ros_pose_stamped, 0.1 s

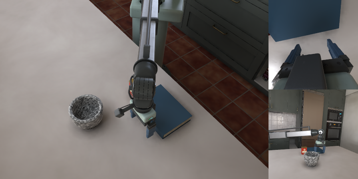R 1050 84 42, 0 0 -100, 73 68 0, 94. Camera 1509 128 837, -61 -10 -78, -17 99 1
pose: {position: {x: 1.0503, y: 0.0844, z: 0.0423}, orientation: {x: -0.397, y: -0.918, z: -0.001, w: 0.002}}
gripper: {position: 0.0940}

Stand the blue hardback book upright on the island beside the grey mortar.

pose: {position: {x: 1.0392, y: 0.0969, z: 0.0238}, orientation: {x: -0.382, y: -0.924, z: 0.000, w: 0.002}}
